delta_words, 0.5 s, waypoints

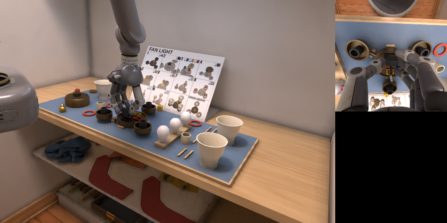R -135 354 882, -5 100 3, -83 -6 55, 29, tips 0 -25 175, 30 18 176, 0 27 179, -30 18 176. Base. Camera 440, 2 38 93, 100 -6 0

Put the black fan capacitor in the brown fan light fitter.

R right 4 down 2 near 1 tipaway 0 close 14t500505498i500500500m500490497r500500500 B500500500
